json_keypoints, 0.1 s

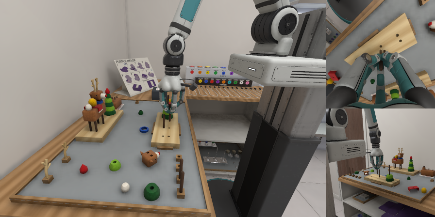R 439 85 997, 0 0 -100, 100 -1 0, 4, tips 0 -9 147, 10 -3 147, 6 9 147, -6 8 147, -9 -2 148. Base. Camera 444 677 1249, 4 -92 -39, -100 -6 3
{"arm": {"points": [438.6, 85.5, 1116.6, 427.0, 85.6, 996.6, 451.0, 85.4, 996.6], "thumb": [0.0, -8.9, 147.0], "index": [9.6, -3.2, 146.6], "middle": [6.3, 8.8, 146.9], "ring": [-6.2, 8.3, 147.0], "little": [-9.1, -2.4, 147.5]}, "base": [0.0, 0.0, 0.000]}

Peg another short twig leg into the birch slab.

{"arm": {"points": [438.5, 85.4, 1104.9, 428.9, 85.5, 984.8, 448.9, 85.4, 984.9], "thumb": [0.0, 1.0, 141.5], "index": [-2.9, 0.8, 138.7], "middle": [-2.5, -2.3, 138.9], "ring": [2.3, -3.5, 138.8], "little": [5.5, 2.2, 138.7]}}
